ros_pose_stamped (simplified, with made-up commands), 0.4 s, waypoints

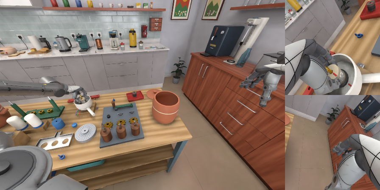R 565 -292 373, 0 0 -100, 100 0 0, 104, tips 9 -10 133, 25 112 135, 7 113 135, -11 113 131. L 534 641 118, 4 -2 -100, -100 1 -4, 28, tips 15 -29 133, 25 -72 135, 6 -73 134, -11 -46 60. Base. Head 18 38. Camera 134 25 609, 75 24 -62, 31 -95 0
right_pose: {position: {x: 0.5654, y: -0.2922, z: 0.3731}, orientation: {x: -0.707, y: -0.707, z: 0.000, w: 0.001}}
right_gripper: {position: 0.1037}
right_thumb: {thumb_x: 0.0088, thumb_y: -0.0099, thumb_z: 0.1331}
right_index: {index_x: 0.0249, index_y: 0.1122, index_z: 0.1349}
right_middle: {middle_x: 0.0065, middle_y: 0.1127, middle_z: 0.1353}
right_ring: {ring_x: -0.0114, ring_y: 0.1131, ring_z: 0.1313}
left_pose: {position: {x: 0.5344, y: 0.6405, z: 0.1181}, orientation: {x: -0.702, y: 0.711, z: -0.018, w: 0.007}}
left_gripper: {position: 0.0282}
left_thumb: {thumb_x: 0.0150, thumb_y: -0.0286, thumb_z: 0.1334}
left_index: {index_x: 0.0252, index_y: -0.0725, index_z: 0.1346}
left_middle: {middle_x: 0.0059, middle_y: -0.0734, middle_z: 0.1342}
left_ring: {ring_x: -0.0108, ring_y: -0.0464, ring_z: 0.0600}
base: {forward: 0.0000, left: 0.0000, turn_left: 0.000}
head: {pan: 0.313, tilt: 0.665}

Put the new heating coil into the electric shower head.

right_pose: {position: {x: 0.5669, y: -0.2919, z: 0.3728}, orientation: {x: -0.707, y: -0.707, z: 0.000, w: 0.001}}
left_pose: {position: {x: 0.5342, y: 0.6395, z: 0.1018}, orientation: {x: -0.702, y: 0.712, z: -0.017, w: 0.002}}
left_gripper: {position: 0.0130}
left_thumb: {thumb_x: 0.0200, thumb_y: -0.0718, thumb_z: 0.1145}
left_index: {index_x: 0.0229, index_y: -0.0515, index_z: 0.1277}
left_middle: {middle_x: 0.0055, middle_y: -0.0518, middle_z: 0.1255}
left_ring: {ring_x: -0.0107, ring_y: -0.0463, ring_z: 0.0603}
